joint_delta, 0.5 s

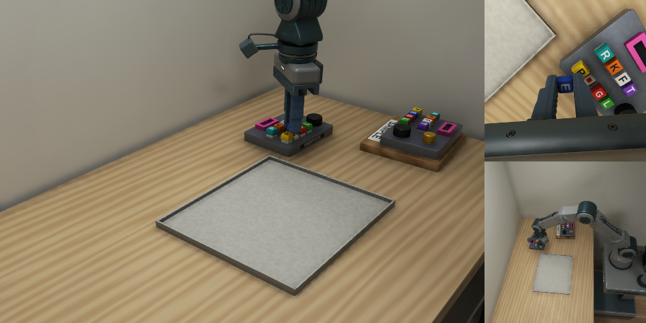R joints 3 42 -7 90 7 49 -66, 621 -74 886, -1 0 -100, 80 -60 -1, 17. Torso joints 501. Base. Camera 81 780 1318, 54 -71 -45, -79 -62 2

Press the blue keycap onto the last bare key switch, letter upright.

R555517551465457510299494 B500500500
